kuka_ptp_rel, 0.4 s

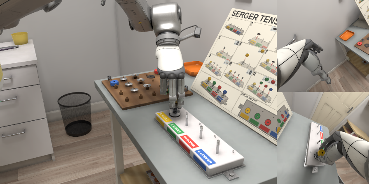R joints 110 50 -113 103 105 -96 170, 625 -263 887, 0 0 -100, -28 -96 0, 21, tips 15 31 134, 26 69 136, 6 68 135, -11 46 61. L joints 62 77 -23 123 79 -98 55, 584 339 1087, 0 0 -100, -100 0 0, 104, tips 9 10 133, 25 -112 135, 6 -113 135, -11 -113 131. Torso joints 572. Base. Camera 381 -900 1222, 20 89 -41, 97 -24 -4

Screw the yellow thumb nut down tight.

R: PTP_REL {A1 1.47, A2 4.22, A3 -2.19, A4 10.24, A5 -13.61, A6 6.03, A7 -12.85}
R: GRIP(23.9)
R: SET_thumb({thumb_x -0.9, thumb_y -7.0, thumb_z 0.6})
R: SET_index({index_x 0.7, index_y 5.4, index_z 0.9})
R: SET_middle({middle_x 0.0, middle_y 3.1, middle_z 0.6})
L: PTP_REL {A1 0.07, A2 0.01, A3 0.02, A4 0.03, A5 0.04, A6 -0.06, A7 0.04}
